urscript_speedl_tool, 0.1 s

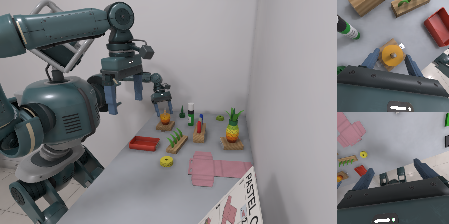R -116 177 549, 0 100 0, -40 0 -91, 110. L -32 448 1163, 21 87 -44, -90 0 -44, 71. Base. Camera 535, -1 35 94, 100 3 0

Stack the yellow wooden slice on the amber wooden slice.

speedl(in_tool([0.000, 0.000, 0.000, 0.00, 0.00, 0.00]), a=5) # right
rq_move(0) # right
speedl(in_tool([0.157, 0.061, 0.003, -0.06, -0.09, 0.16]), a=5) # left
rq_move(91) # left
set_base([0.000, 0.000, 0.00])
